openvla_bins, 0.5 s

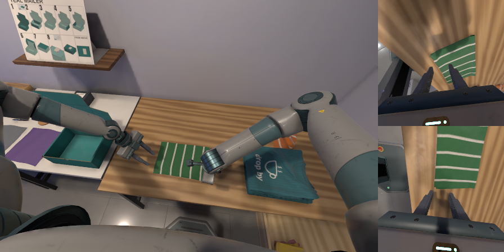R 94 235 745, 4 44 90, 23 -88 42, 51. L -209 171 787, 45 60 66, 38 -80 47, 50. Base. Head 8 52. Camera 1650, 0 -61 -79

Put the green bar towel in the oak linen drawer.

113 130 128 141 111 75 121 143 104 140 131 136 168 120 128 128 128 128 128
